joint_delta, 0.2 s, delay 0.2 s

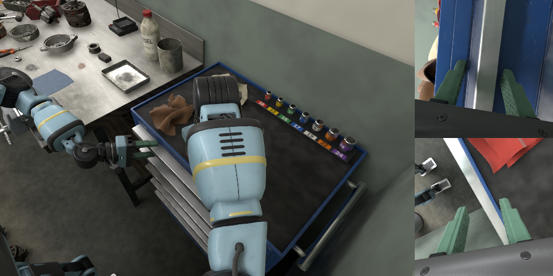R joints 102 30 -76 85 90 -98 -20, 529 -145 282, 2 10 -99, 96 -27 -1, 41. L joints 76 41 -108 112 -32 -56 18, 503 95 97, 88 -39 -26, -24 10 -96, 46. Torso joints 496. Base. Camera 298 -382 761, 44 45 -78, 73 -69 1

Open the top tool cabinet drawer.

L500500500500500500500454
